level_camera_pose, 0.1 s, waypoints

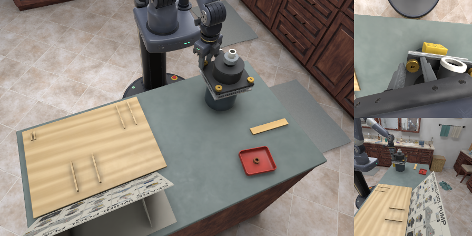R 137 748 763, 0 100 0, 71 0 70, 34. Base. Camera 1782, 3 83 55, 100 -3 0
R534687441500600500571500570034 B500500500

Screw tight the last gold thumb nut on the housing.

R534687441500600500531500595034 B500500501
